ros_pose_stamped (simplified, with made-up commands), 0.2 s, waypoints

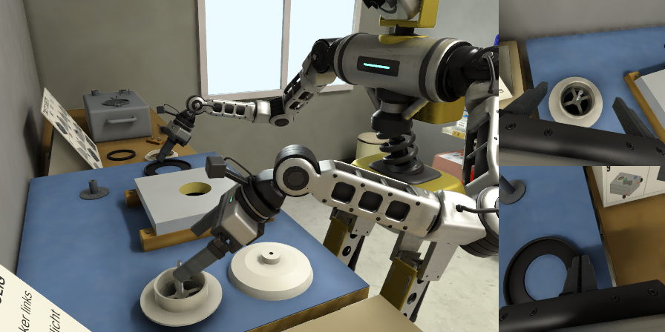R 462 -540 21, 62 -4 -79, -6 -100 0, 3. L 609 127 116, 62 -41 -67, -55 -84 0, 110. Base. Camera 778 603 457, -46 -81 -37, -87 49 1
right_pose: {position: {x: 0.4617, y: -0.5400, z: 0.0213}, orientation: {x: 0.945, y: -0.027, z: 0.327, w: 0.011}}
right_gripper: {position: 0.0027}
left_pose: {position: {x: 0.6090, y: 0.1266, z: 0.1155}, orientation: {x: 0.875, y: -0.262, z: 0.389, w: 0.118}}
left_gripper: {position: 0.1100}
base: {forward: 0.0000, left: 0.0000, turn_left: 0.000}

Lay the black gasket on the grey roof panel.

right_pose: {position: {x: 0.4618, y: -0.5400, z: 0.0385}, orientation: {x: 0.944, y: -0.026, z: 0.327, w: 0.011}}
right_gripper: {position: 0.0001}
left_pose: {position: {x: 0.6090, y: 0.1265, z: 0.1156}, orientation: {x: 0.875, y: -0.262, z: 0.389, w: 0.118}}
base: {forward: -0.0001, left: 0.0000, turn_left: 0.000}
